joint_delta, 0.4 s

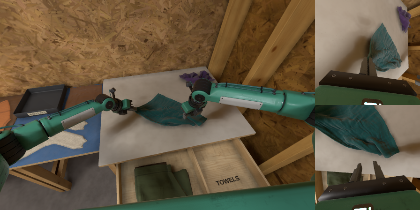R joints 70 49 -88 110 66 -75 44, 555 -213 279, 16 5 -99, 35 -94 1, 35. L joints 56 34 -79 83 76 -37 37, 682 76 209, 34 -58 -74, -18 -81 56, 3. Torso joints 787. Base. Head -6 49. Camera 134 -8 866, 65 -7 -75, -10 -99 0

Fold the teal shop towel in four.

R500500500500500500500501 L483544497581451489564498 B500500500
